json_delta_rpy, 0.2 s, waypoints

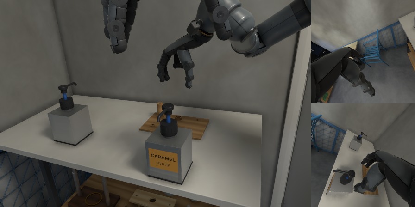R 500 -275 1120, 6 -1 -100, 63 -78 5, 70, tips 16 3 124, 27 90 125, 6 90 125, -13 40 66. L 571 88 1291, 0 0 -100, -100 0 0, 96, tips 17 13 122, 29 -106 123, 6 -107 125, -18 -107 121. Base. Camera 620 357 1322, -8 -92 -39, -99 12 -6

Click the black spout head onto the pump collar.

{"right": {"position": {"x": -17.6, "y": -0.4, "z": 6.5}, "rotation": {"roll": 0.1, "pitch": 0.4, "yaw": -0.1}, "thumb": {"thumb_x": 0.1, "thumb_y": -0.1, "thumb_z": 0.0}, "index": {"index_x": 0.5, "index_y": 0.2, "index_z": 0.0}, "middle": {"middle_x": 0.0, "middle_y": 0.7, "middle_z": -0.2}, "ring": {"ring_x": -0.2, "ring_y": 0.0, "ring_z": 0.2}}, "left": {"position": {"x": -0.3, "y": -0.9, "z": 0.2}, "rotation": {"roll": 0.1, "pitch": 0.0, "yaw": 0.0}}}
